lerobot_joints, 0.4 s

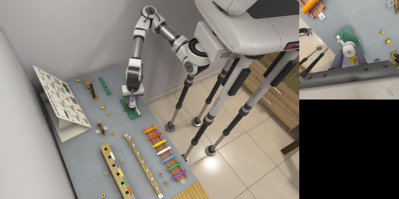R joints 68 103 -97 137 -86 75 -16, 567 -1 95, 0 0 -100, 99 -11 0, 36. Torso joints 578. Base. Camera 761 652 1056, -25 -54 -81, -95 29 10
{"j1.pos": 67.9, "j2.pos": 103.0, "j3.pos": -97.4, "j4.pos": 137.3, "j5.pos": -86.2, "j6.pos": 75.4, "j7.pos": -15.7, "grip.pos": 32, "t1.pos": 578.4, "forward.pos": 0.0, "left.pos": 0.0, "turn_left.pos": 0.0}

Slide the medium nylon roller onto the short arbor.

{"j1.pos": 67.8, "j2.pos": 102.6, "j3.pos": -98.3, "j4.pos": 137.3, "j5.pos": -87.1, "j6.pos": 75.1, "j7.pos": -15.5, "grip.pos": 46, "t1.pos": 578.4, "forward.pos": 0.0, "left.pos": 0.0, "turn_left.pos": 0.0}
